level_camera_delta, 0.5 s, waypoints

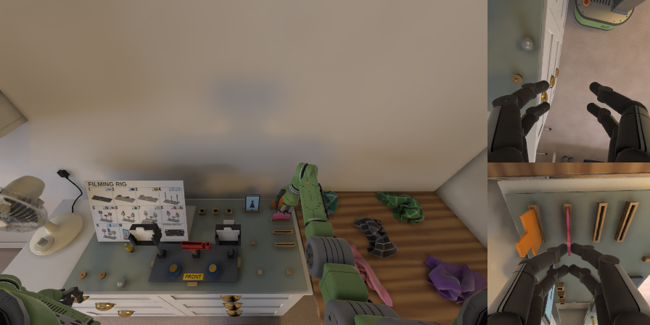R 174 766 475, -26 97 0, 0 0 -100, 1, tips 18 -8 148, 18 9 148, -18 7 147, -18 -7 147. L -548 745 80, 0 100 0, 16 0 -99, 59, tips 18 38 146, 18 -37 147, -18 -37 147, -18 37 147. Base. Camera 883, 0 70 72, 100 0 0

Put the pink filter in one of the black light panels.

R449428483499500500499t500522486i500467479m500470480r500529481 L499500500500501500501t500500500i500500500m500500500r500500500 B500501500
